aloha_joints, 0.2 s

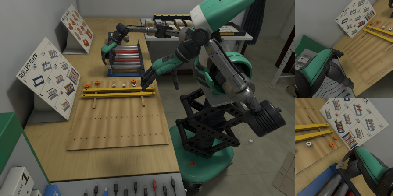R joints 91 54 -66 93 73 -67 15, 640 -218 98, 1 0 -100, 92 38 1, 15, tips 15 26 125, 15 68 125, 6 44 73, -10 40 66, -21 39 59. L joints 132 88 -71 118 99 -96 23, 419 344 302, 0 0 -100, -99 17 0, 96, tips 15 12 123, 21 -106 124, 4 -106 125, -13 -107 122, -28 -104 102. Torso joints 148. Base. Camera 550 924 710, -11 -78 -62, -99 11 4
[2.299, 1.534, -1.233, 2.054, 1.729, -1.676, 0.400, 1.00, 0.015, 0.012, 0.123, 0.021, -0.106, 0.124, 0.004, -0.106, 0.125, -0.013, -0.107, 0.122, -0.028, -0.104, 0.102, 1.591, 0.938, -1.149, 1.627, 1.275, -1.170, 0.268, 0.16, 0.015, 0.026, 0.125, 0.015, 0.068, 0.125, 0.006, 0.044, 0.073, -0.010, 0.040, 0.066, -0.021, 0.039, 0.059, 0.148, 0.000, 0.000, 0.000]

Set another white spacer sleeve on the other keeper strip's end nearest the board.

[2.299, 1.535, -1.234, 2.054, 1.729, -1.676, 0.400, 1.00, 0.015, 0.012, 0.123, 0.021, -0.106, 0.124, 0.004, -0.106, 0.125, -0.013, -0.107, 0.122, -0.028, -0.104, 0.102, 1.634, 0.929, -1.123, 1.649, 1.290, -1.238, 0.291, 0.16, 0.015, 0.026, 0.125, 0.015, 0.068, 0.125, 0.006, 0.044, 0.074, -0.010, 0.040, 0.066, -0.021, 0.039, 0.059, 0.148, 0.000, 0.000, 0.000]
